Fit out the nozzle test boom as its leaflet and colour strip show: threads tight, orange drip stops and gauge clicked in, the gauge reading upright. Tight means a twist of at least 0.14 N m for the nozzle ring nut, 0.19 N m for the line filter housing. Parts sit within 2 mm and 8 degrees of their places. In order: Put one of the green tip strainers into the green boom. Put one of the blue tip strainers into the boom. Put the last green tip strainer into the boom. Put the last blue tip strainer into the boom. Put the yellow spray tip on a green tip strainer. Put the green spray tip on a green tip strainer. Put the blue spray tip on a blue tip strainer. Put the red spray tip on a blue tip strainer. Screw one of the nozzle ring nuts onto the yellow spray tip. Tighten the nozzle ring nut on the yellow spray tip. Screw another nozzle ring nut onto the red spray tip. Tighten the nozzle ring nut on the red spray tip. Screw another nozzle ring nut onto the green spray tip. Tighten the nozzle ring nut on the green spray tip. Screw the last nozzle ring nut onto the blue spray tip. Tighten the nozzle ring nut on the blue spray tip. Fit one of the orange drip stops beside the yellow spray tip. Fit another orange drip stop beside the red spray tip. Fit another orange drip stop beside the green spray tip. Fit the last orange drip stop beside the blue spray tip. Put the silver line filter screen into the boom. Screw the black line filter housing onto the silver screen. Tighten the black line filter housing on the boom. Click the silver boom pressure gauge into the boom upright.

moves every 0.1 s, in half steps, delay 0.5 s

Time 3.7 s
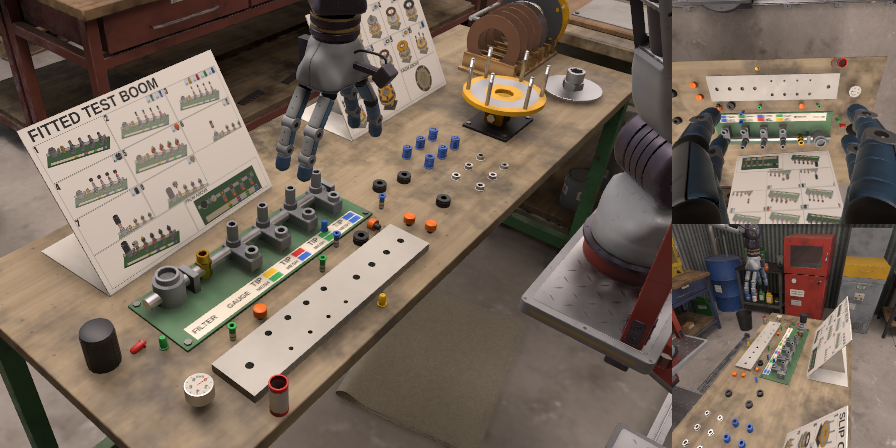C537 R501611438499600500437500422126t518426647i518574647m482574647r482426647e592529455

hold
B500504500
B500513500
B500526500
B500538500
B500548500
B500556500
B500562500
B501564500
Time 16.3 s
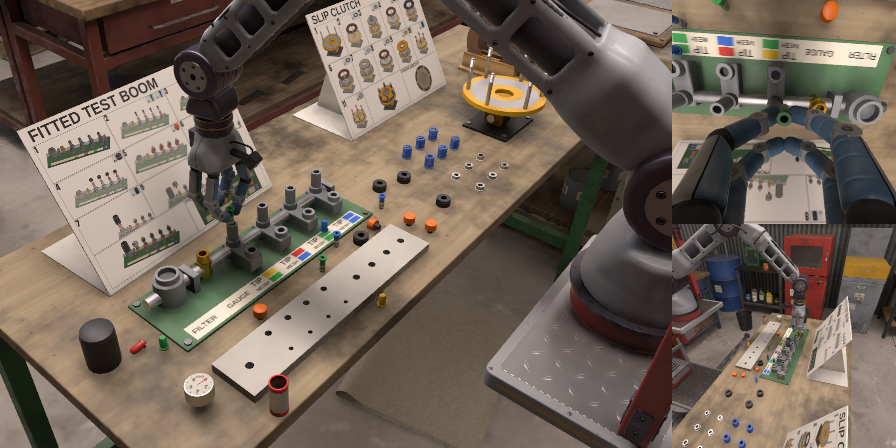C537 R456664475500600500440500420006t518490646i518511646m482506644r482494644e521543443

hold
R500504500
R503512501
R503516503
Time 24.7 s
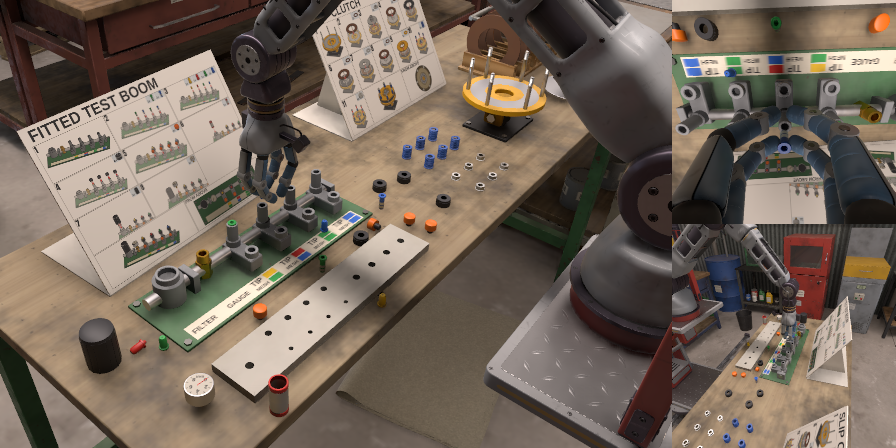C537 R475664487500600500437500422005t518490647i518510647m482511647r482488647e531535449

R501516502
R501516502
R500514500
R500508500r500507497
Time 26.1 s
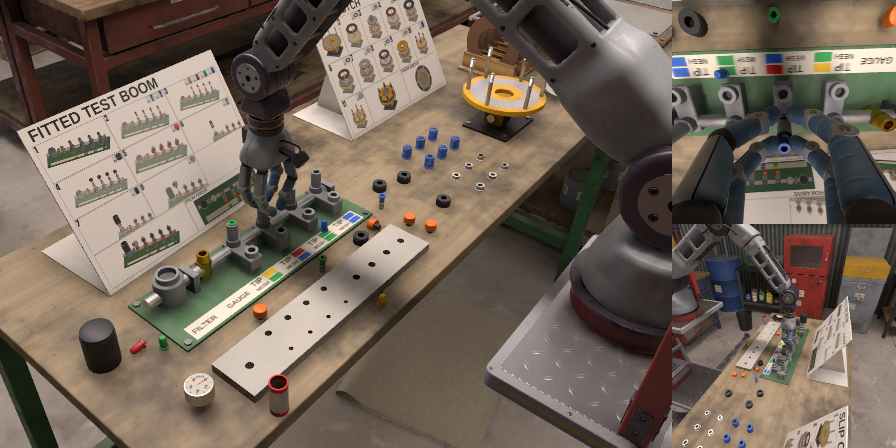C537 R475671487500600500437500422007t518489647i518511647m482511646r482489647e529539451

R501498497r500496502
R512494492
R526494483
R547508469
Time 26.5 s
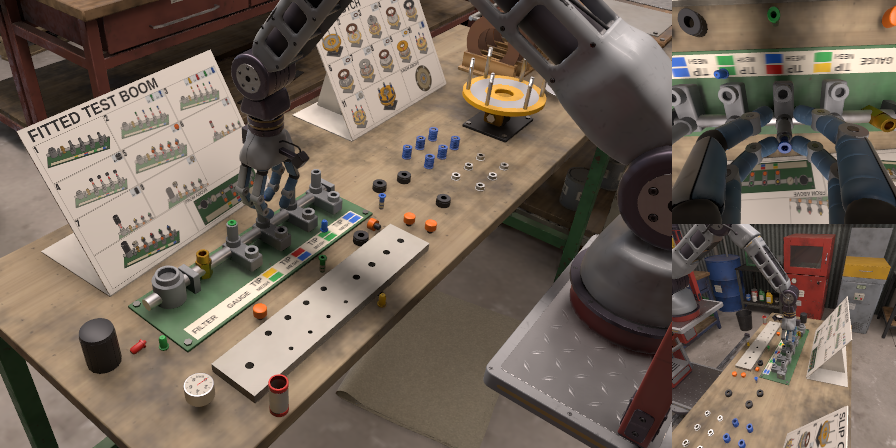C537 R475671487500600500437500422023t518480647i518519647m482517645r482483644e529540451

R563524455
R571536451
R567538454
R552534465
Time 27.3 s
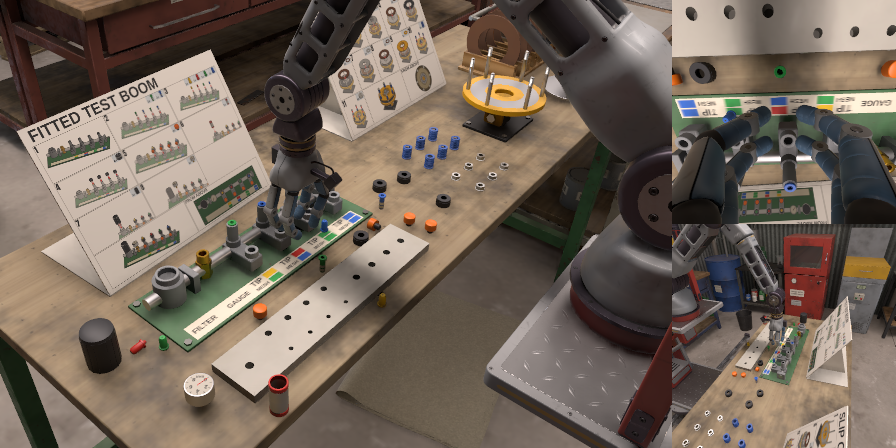C537 R491677475499600501437500422025t518480647i518521647m482520646r482479646e532533448

hold
hold
R500502500
R500510500
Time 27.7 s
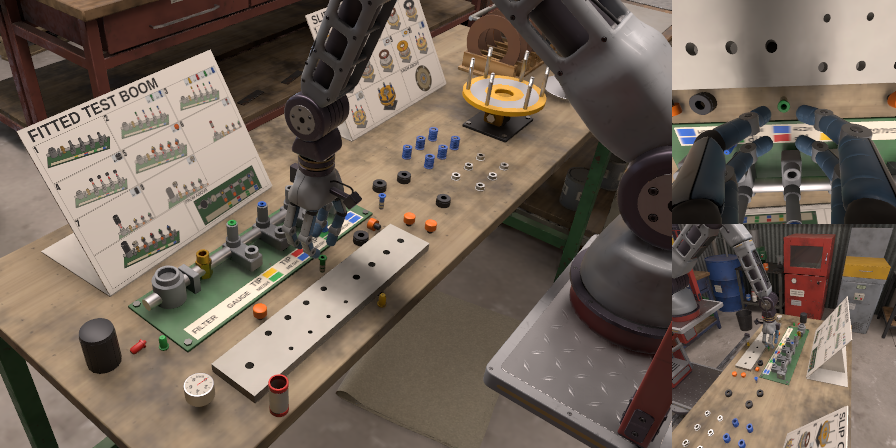C537 R496680472500600499437500422025t518480647i518521647m482520646r482479646e532534448

R500520500
R498532501
R498536501t500502500i500498500m500499500r500501500
R500528500t500505500i500495500m500495500r500505500
R502514499t500505500i500495500m500492500r500508500
R500506500t500505500i500495500m500496500r500504500
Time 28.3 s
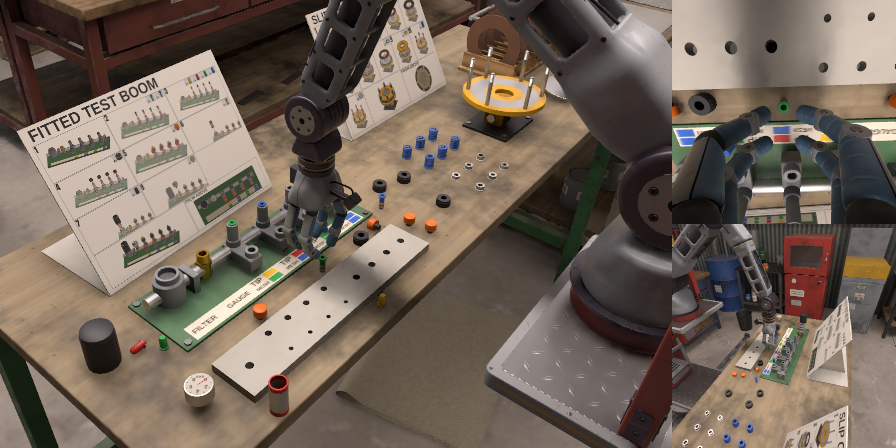C537 R496682472500600499437500422025t518480647i518521647m482520646r482479646e531536449

R500502500t500505500i500495500m500495500r500505500
Rt500505500i500495500m500496500r500504500
Rt500503498i500495498m500494498r500506498
Rt500507497i500490496m500490496r500510496
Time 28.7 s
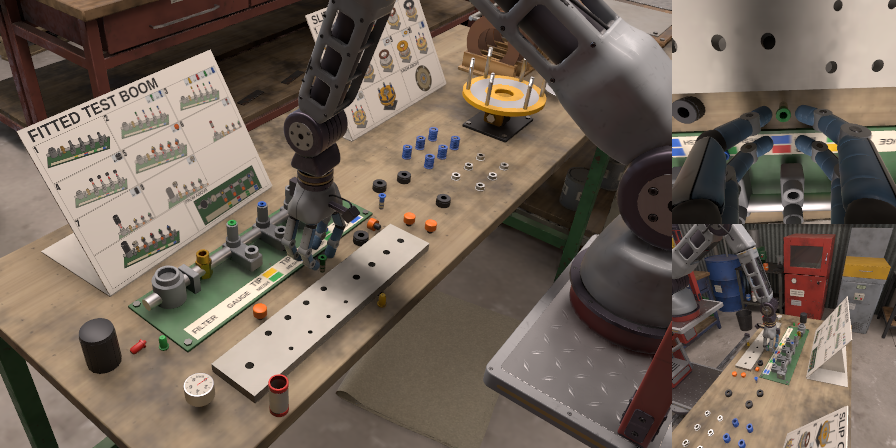C537 R495688472500600499437500422019t518483647i518518647m482518646r482482646e528540451

Rt500509496i500486494m500488495r500513495
R501498502i500488495r500510496
R498484507i500488495
R492468515
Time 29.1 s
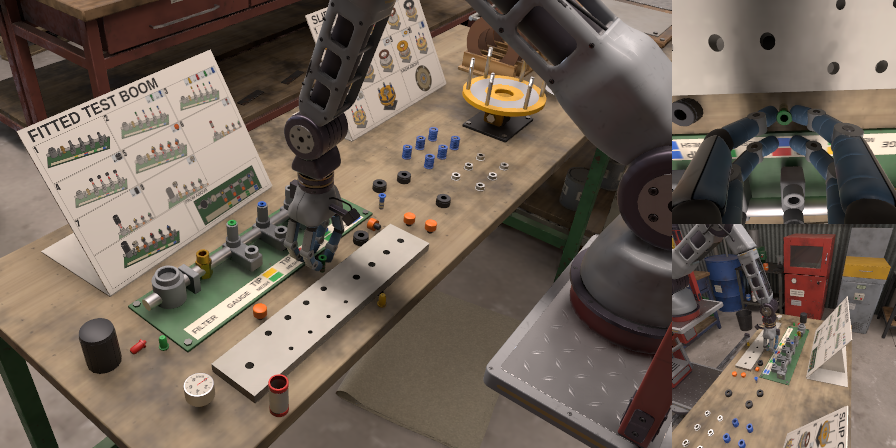C537 R495689472500600499437500422009t518488647i518513647m482512646r482488646e528540451

R484452530
R478442545
R472440559
R469444568
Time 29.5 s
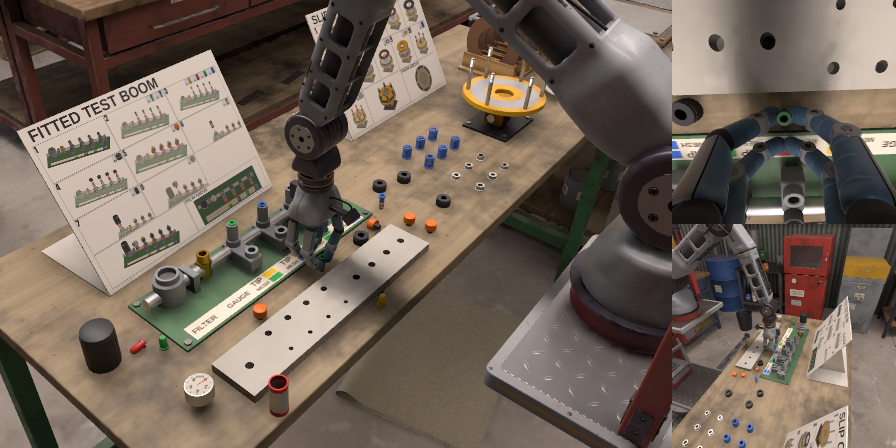C537 R496688472500600499437500422006t518490646i518511646m482506644r482494644e529539451

R466448573
R464454574
R464464574
R467472569
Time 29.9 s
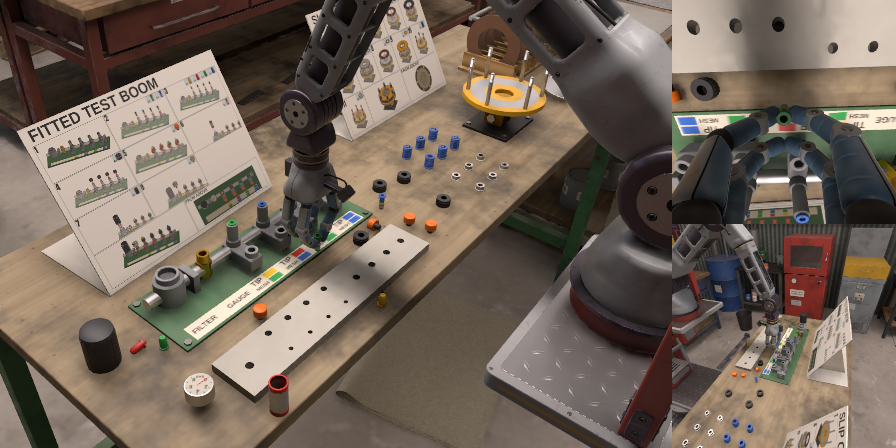C537 R491676482500600500437500422006t518490646i518511646m482506644r482494644e533535451

R474484556
R480496542
R488500523
R496502508
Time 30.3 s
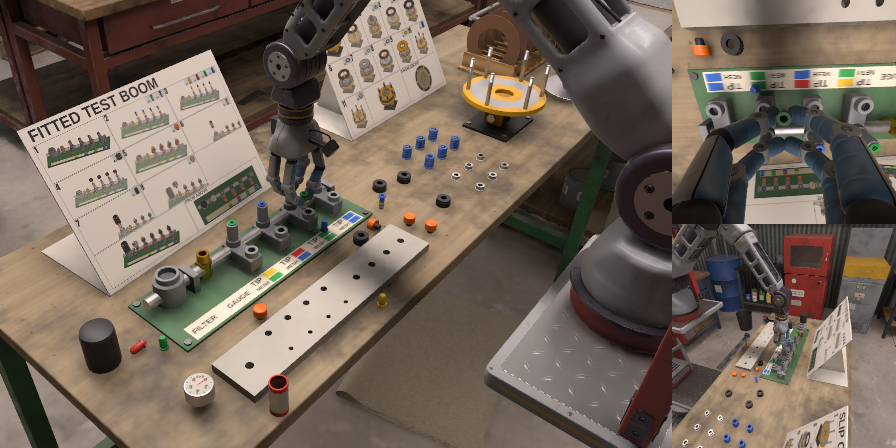C537 R485666496500600499437500422006t518490646i518511646m482506644r482494644e535536456

R500500500503500501500
hold
hold
R502508499
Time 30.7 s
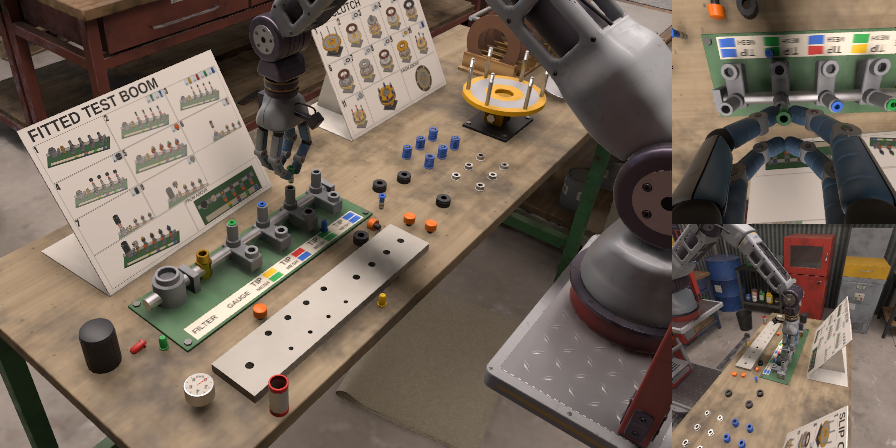C537 R479664507500600499437500422006t518490646i518511646m482506644r482494644e534541460

R504516501
R503518501
R500514500
R499514498
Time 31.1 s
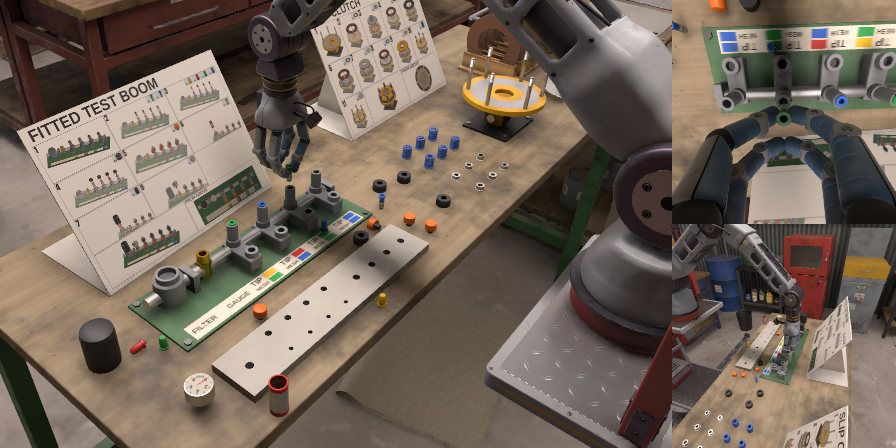C537 R479664507500600500437500422006t518490646i518511646m482506644r482494644e534541460

R500514500
R500514500
R500512500
R500510500
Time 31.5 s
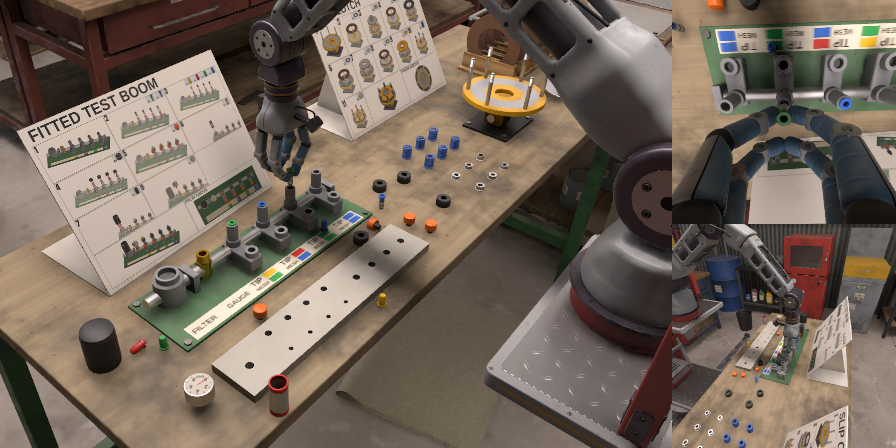C537 R480666507500600500437500422006t518490646i518511646m482506644r482494644e534542461

R500506500
hold
hold
Rt500506498i500491497m500494498r500505498
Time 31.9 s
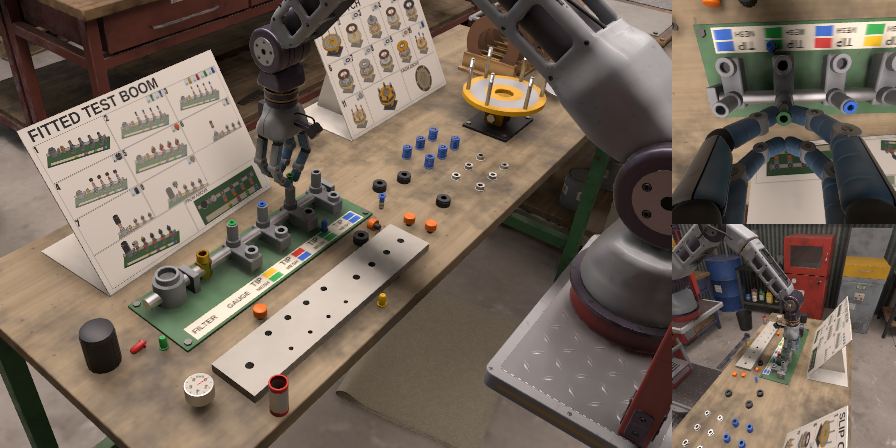C537 R480669507500600500437500422006t518490646i518511646m482506644r482494644e533544461

Rt500502499i500497499m500498499r500502499
Rt500499500i500501500m500501500r500499500
hold
Rt500499500m500501500r500499500
Rt500499500i500501500m500501500r500499500
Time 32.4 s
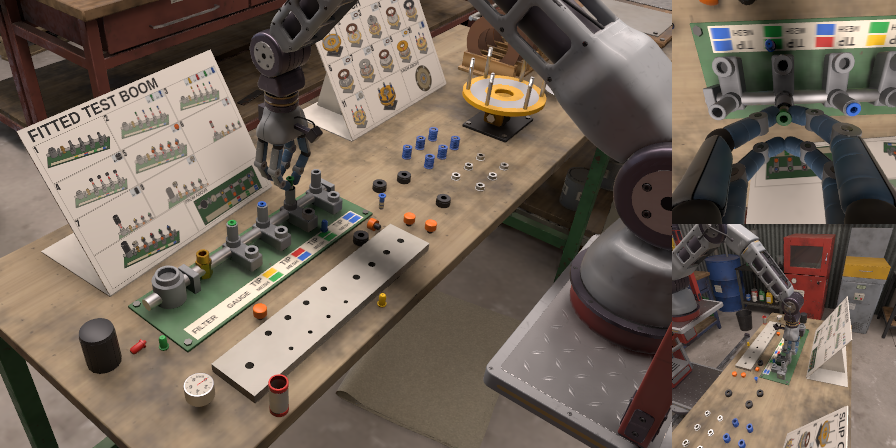C537 R480671507500600500437500422006t518490646i518511646m482506644r482494644e533544461

Rt500497500i500503500m500503500r500497500
Rt500496500i500504500m500504500r500497500
Rt500497500i500503500m500505501r500495501
Rt500498500m500506501r500494501
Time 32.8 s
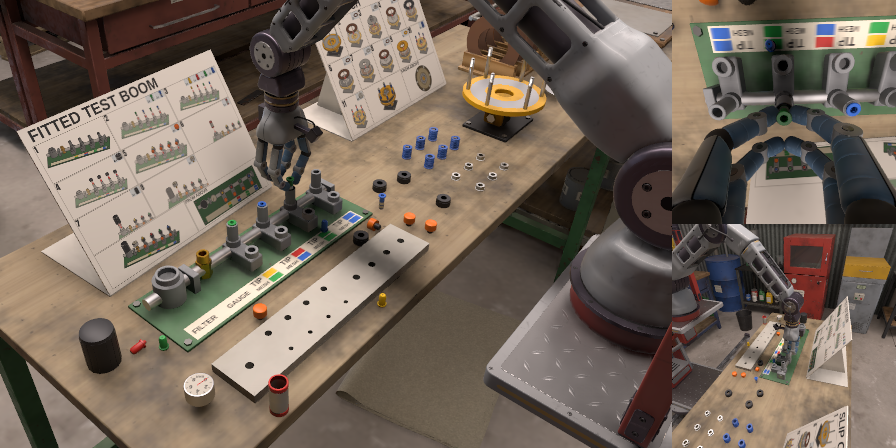C537 R480671507500600500437500422009t518488646i518513646m482507644r482493644e533544461

R500498500t500499500i500501500m500505501r500494501
R509484503t500496500i500504500m500507501r500493501
R523470507r500494501
R551470516m500504501
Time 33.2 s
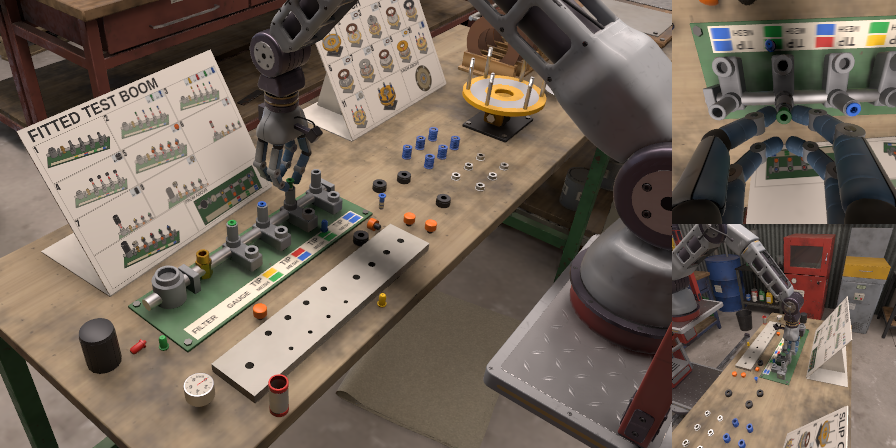C537 R480671507500600500437500422016t518485646i518516646m482510644r482490644e533544461

R577480524
R596494531
R600508532m500501500
R597526530
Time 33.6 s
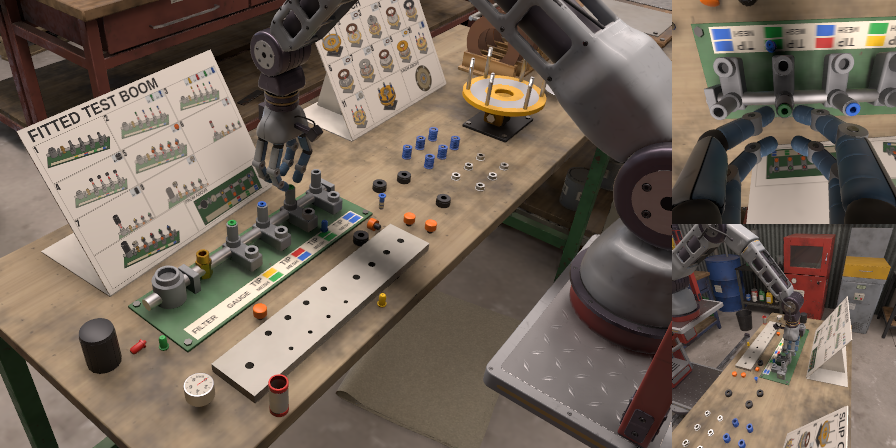C537 R481668508500600500437500422021t518482646i518518646m482517646r482483646e535542461

R593540530
R584552526
R572554524
R558546518
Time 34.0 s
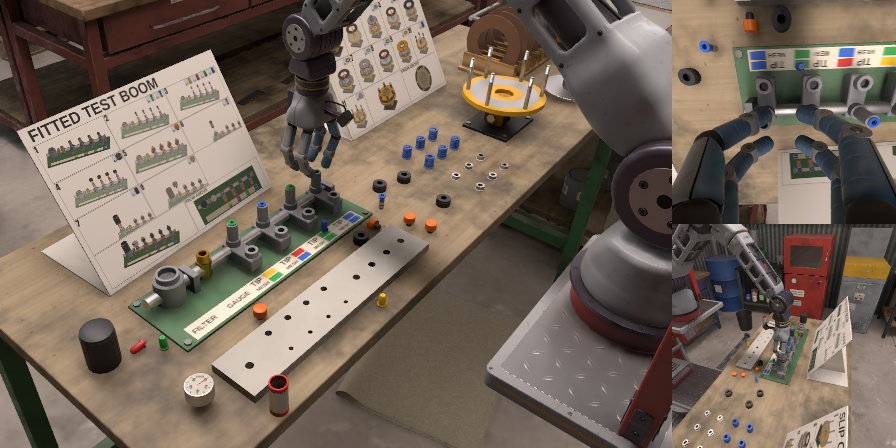C537 R498665513500600500437500422025t518480646i518520646m482520647r482480646e545535465

R542532512
R521516506
R507506502
hold
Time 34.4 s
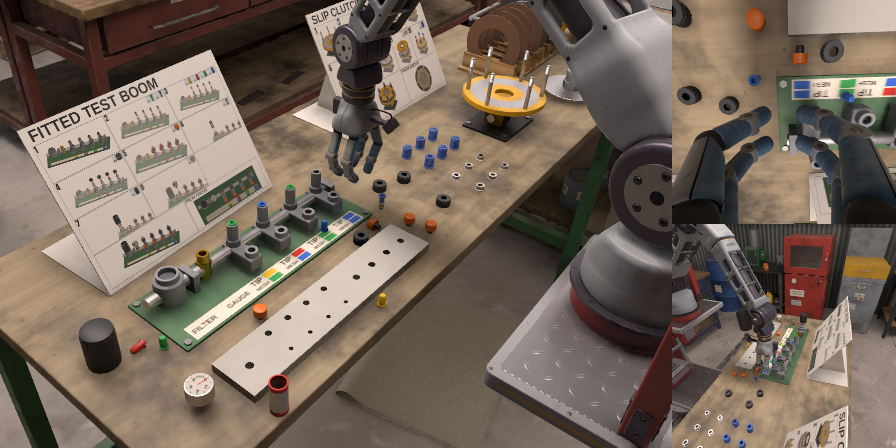C537 R519676520500600500437500422025t518480646i518520646m482520646r482480646e552538473

hold
hold
hold
R501510502
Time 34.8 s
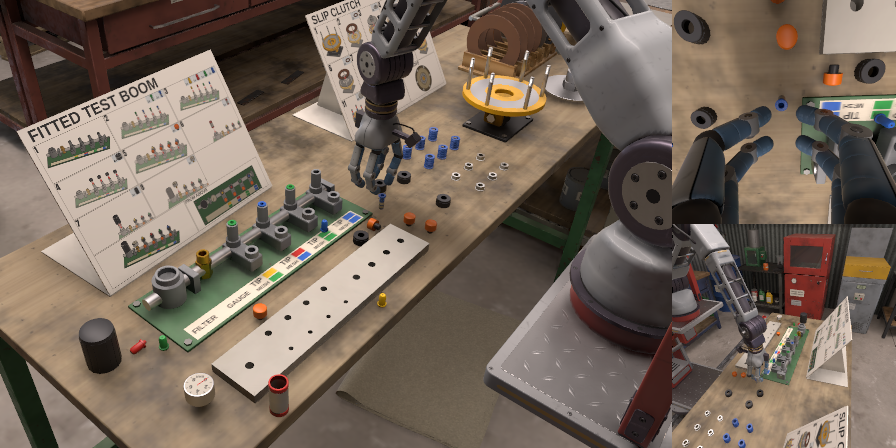C537 R525680521500600500437500422025t518480646i518520646m482520646r482480646e554540476

R503522503
R503534501
R500536500t500501500i500499500m500499500r500501500
R500528500t500504500i500495500m500495500r500504500
R500514500t500508500i500492500m500492500r500508500
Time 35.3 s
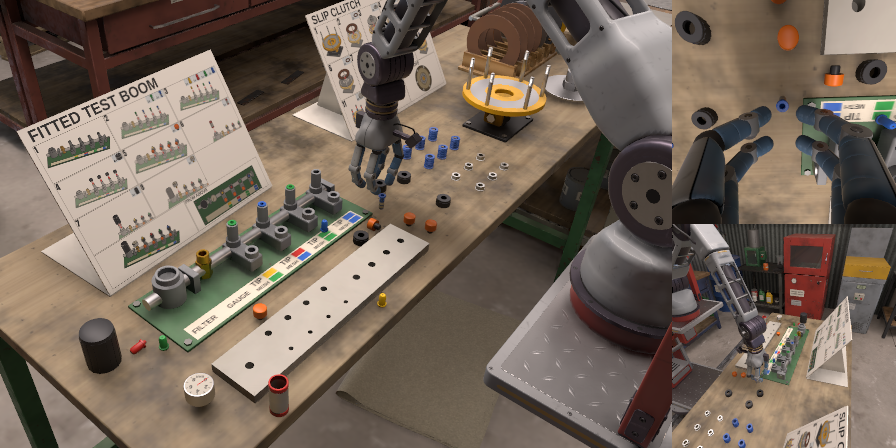C537 R525681521500600500437500422025t518480646i518520646m482520646r482480646e554540477

R500506500t500501500i500498500m500498500r500501500
Rt500504499i500493498m500493498r500507498
Rt500501500i500498500m500498500r500501500
Rt500504501i500496501m500496501r500503501
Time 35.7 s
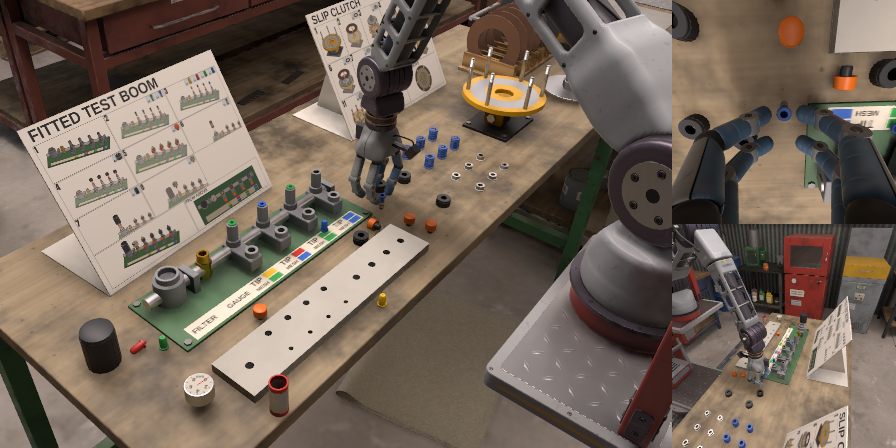C537 R525688522500600500437500422020t518482646i518518646m482518647r482482646e552545479

Rt500503501i500498501m500498501r500502501
Rt500501499i500497499m500497499r500502499
R497498499t500505498i500492497m500492497r500507497
R489484499t500508496i500487494m500488495r500511495
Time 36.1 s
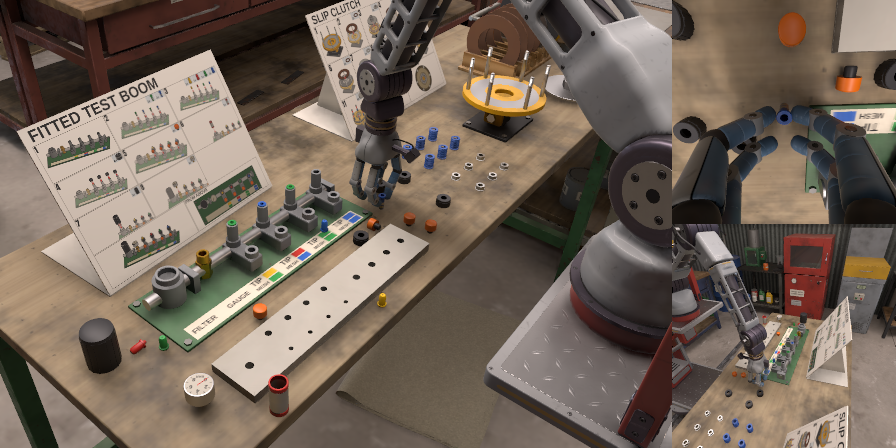C537 R525689522500600500437500422011t518486646i518513646m482513646r482487645e552546480

R477466501r500511496
R456446501t500509497i500488495m500492497
R437434501
R425428500
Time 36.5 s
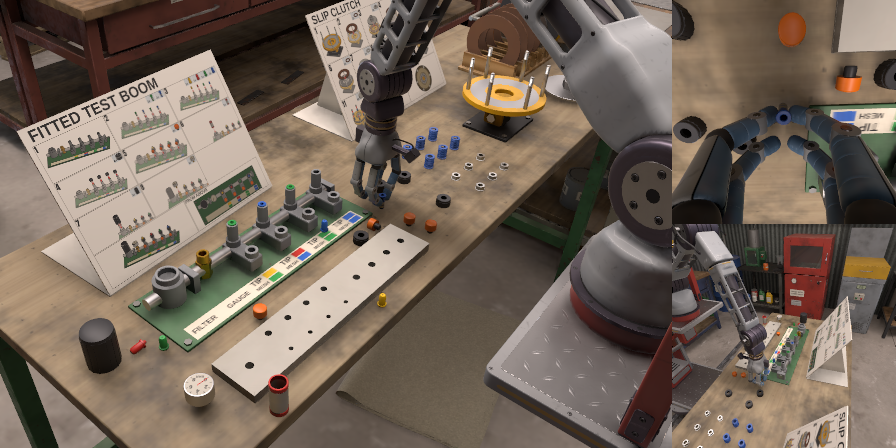C537 R525688522500600500437500422007t518488646i518511646m482507645r482491645e552546479

R418430500m500493496
R416440499
R418454500
R431474501498500501500
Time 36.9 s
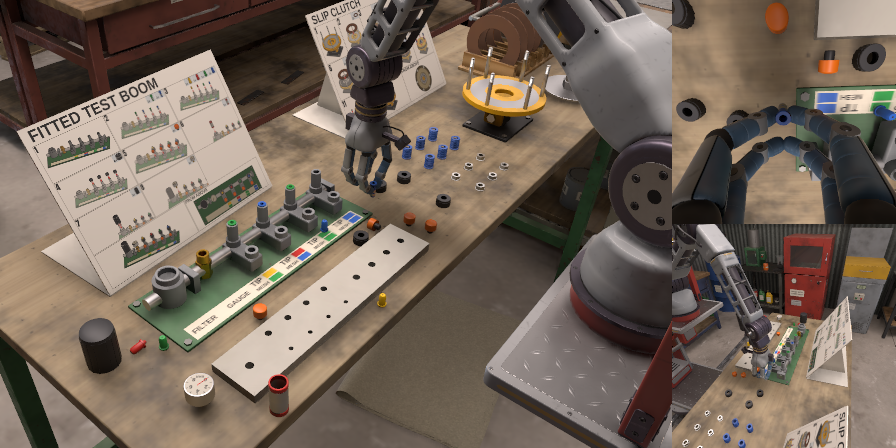C537 R514676522500600501437500422006t518489646i518511646m482505645r482493644e550541474

R448490500
R471500501
R490500501
hold
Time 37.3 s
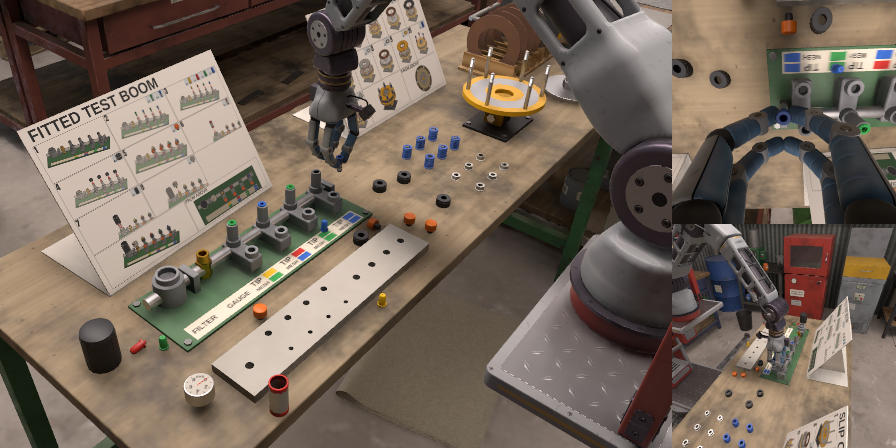C537 R499665522500600501437501422006t518489646i518511646m482505644r482493644e544539468

hold
R502510499
R502520499
R502520499
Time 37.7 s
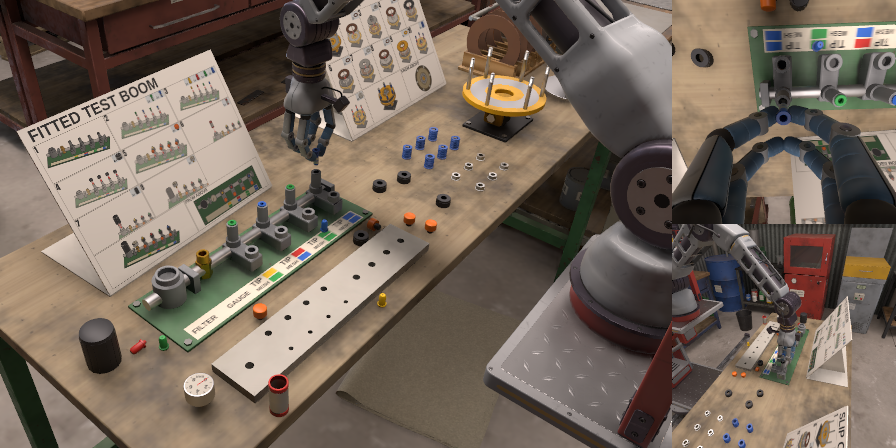C537 R491663522500600500437500423006t518489646i518511646m482505644r482493644e541542468

R500514500
R500512500
R500514500
R500514500
R501514502
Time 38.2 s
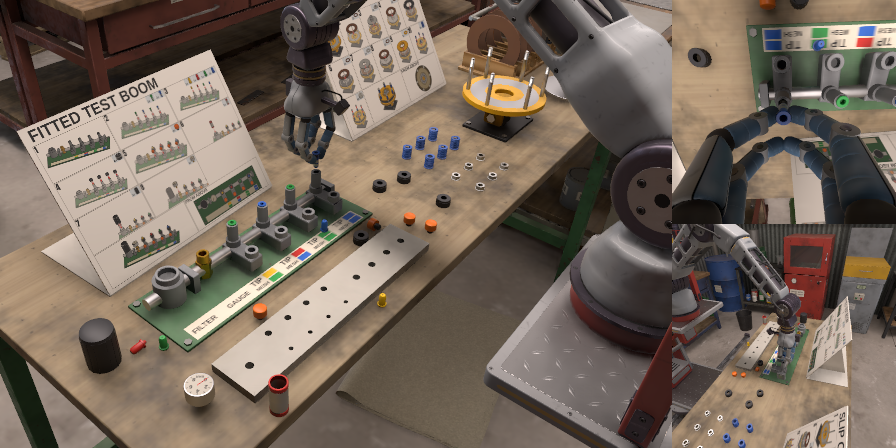C537 R492666522500600500437500423006t518489646i518511646m482505644r482493644e540543469

R501510502
R500506500
hold
hold
